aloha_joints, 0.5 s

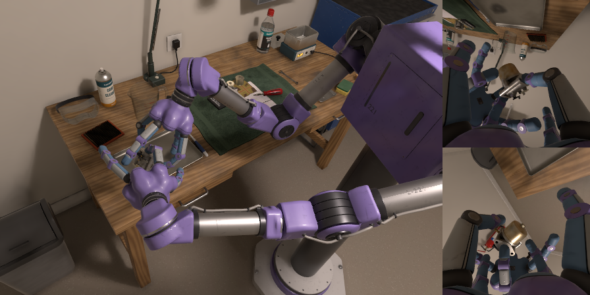R joints 33 -3 99 56 -123 -77, 727 -168 267, 51 28 -81, -57 82 -8, 70, tips 0 -45 179, 115 0 177, 0 45 179, -115 0 177. L joints 55 -12 41 -147 99 38, 756 -140 277, 2 -95 -32, 50 29 -82, 38, tips 0 26 176, 116 0 177, 0 -31 178, -116 0 177. Camera 782 438 993, -27 -61 -75, -95 30 10
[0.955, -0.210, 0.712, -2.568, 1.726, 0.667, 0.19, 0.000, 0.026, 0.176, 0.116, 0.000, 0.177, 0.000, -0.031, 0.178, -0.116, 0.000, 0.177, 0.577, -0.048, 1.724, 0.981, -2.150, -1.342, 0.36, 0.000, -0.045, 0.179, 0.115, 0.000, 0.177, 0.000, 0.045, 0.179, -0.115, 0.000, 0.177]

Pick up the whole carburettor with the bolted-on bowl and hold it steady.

[0.957, -0.210, 0.708, -2.562, 1.725, 0.667, 0.12, 0.000, -0.003, 0.158, 0.116, 0.000, 0.177, 0.000, 0.020, 0.139, -0.116, 0.000, 0.177, 0.601, 0.084, 1.917, 1.374, -2.455, -0.961, 0.36, 0.000, -0.045, 0.178, 0.116, 0.000, 0.176, 0.000, 0.045, 0.178, -0.116, 0.000, 0.177]
